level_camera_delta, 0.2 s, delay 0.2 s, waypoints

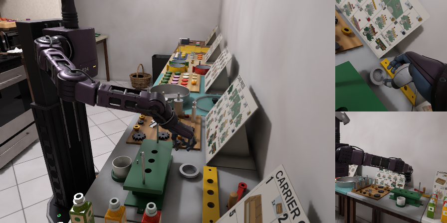R 63 472 694, 0 100 0, 99 0 12, 26, tips 12 20 105, 20 58 105, 5 58 105, -9 34 55, -18 33 50. Base. Camera 1408, 1 43 90, 100 -2 0

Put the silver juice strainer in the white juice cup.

R499562496500500500499t500500500i500500500m500500499r500500498l500500500 B500500500
